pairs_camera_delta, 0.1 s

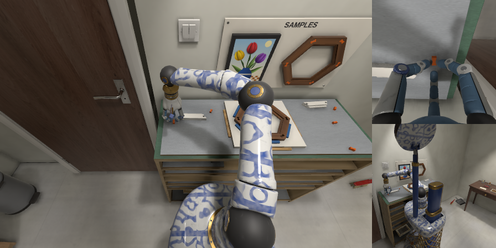R -63 -31 815, 0 62 78, -88 -37 29, 19, tips 0 -18 146, 15 9 146, -16 9 146. Base. Head 0 52. Camera 662, 0 -62 -78

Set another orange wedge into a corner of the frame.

position x=+0 y=+6 z=+7 thumb thumb_x=+0 thumb_y=+0 thumb_z=+0 index index_x=+0 index_y=+0 index_z=+0 middle middle_x=+0 middle_y=+0 middle_z=+0 | base forward=+0 left=+0 turn_left=+0.0 | head pan=-0.2 tilt=+0.0
